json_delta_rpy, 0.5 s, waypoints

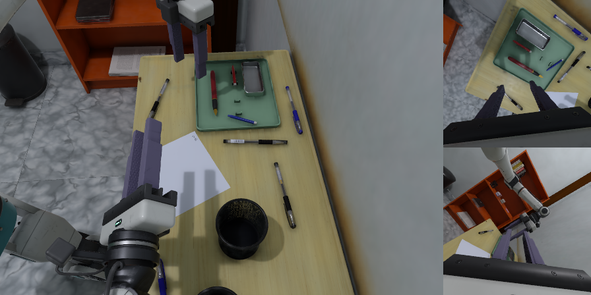R 368 251 193, -25 97 0, 62 16 77, 32. L 354 518 96, 2 -8 -100, 82 -56 6, 70. Base. Camera 546 2 600, -12 52 -85, 97 22 0

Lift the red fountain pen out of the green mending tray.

{"right": {"position": {"x": 0.0, "y": 0.0, "z": 0.2}, "rotation": {"roll": 0.1, "pitch": 0.0, "yaw": 0.0}}, "left": {"position": {"x": 34.8, "y": 14.7, "z": -6.0}, "rotation": {"roll": 2.0, "pitch": 2.1, "yaw": 35.1}}, "base": {"forward": -0.3, "left": 0.0, "turn_left": 0.0}}
